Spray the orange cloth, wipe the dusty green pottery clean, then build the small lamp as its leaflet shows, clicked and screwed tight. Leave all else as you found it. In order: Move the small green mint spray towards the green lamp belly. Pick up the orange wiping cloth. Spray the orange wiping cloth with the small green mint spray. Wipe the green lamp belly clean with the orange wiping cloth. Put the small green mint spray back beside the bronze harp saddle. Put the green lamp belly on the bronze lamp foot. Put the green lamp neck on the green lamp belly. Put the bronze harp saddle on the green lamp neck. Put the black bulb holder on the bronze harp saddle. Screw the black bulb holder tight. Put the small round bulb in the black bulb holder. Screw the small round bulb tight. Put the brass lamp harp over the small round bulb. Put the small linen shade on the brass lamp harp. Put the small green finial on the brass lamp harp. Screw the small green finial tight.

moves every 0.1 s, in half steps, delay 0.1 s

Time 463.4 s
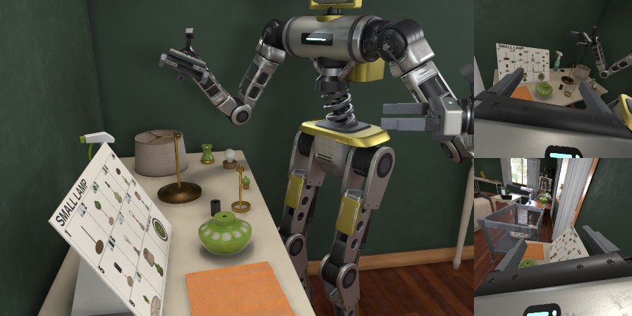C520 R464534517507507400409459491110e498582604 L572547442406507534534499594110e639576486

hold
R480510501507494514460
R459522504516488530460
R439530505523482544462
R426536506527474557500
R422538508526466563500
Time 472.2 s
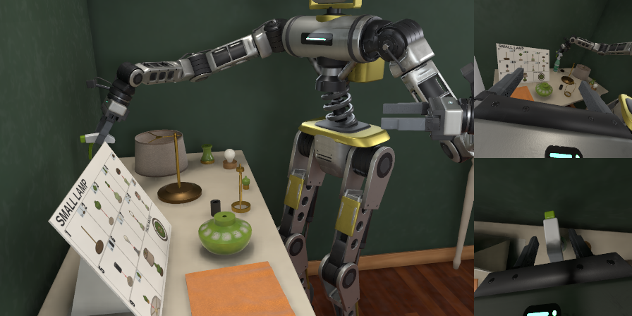C520 R394586531451584477458500591059e465542601 L572547442406507534534499594110e639575485

R500514500
hold
hold
R500500500500500500460
R500500500500500500460
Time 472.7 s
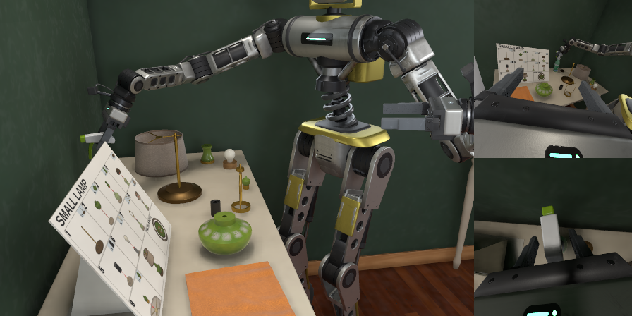C520 R394589531450584477458500591059e465544601 L572547442406507534534499594110e639575485

R500500500500500500460
R500498500500500500484
hold
hold
hold
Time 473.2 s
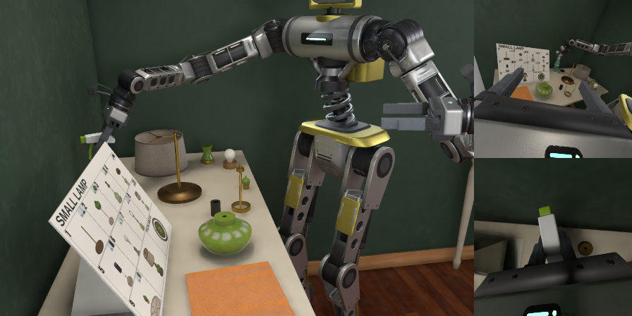C520 R394589531450584477458500591025e465544601 L572547442406507534534499594110e639575485

hold
hold
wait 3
R500486500
R500476500
R500470500
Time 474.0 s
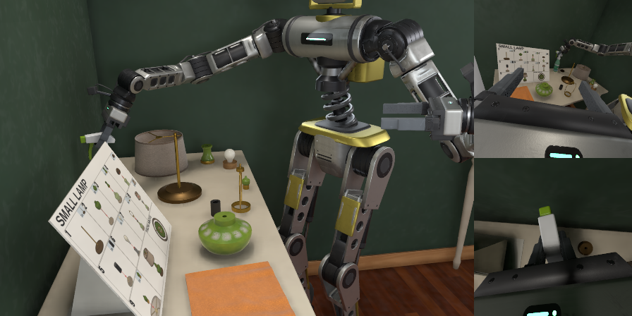C520 R394589531451584477458500591025e465543601 L572547442406507534534499594110e639575485

R502472501
R500480500
hold
hold
hold
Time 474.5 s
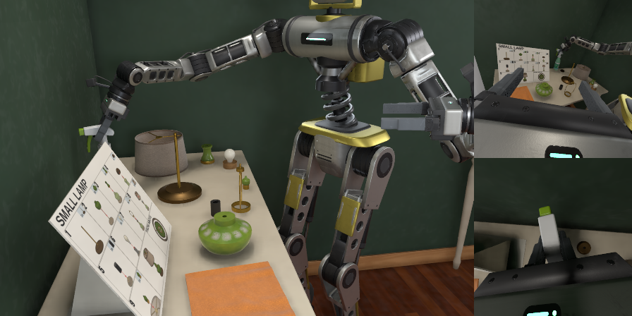C520 R394584531450584477458500591025e464541601 L572547442406507534534499594110e639575485

R502498501
hold
R504484501500496500500
R510458499499490504500
R534438499501480510500
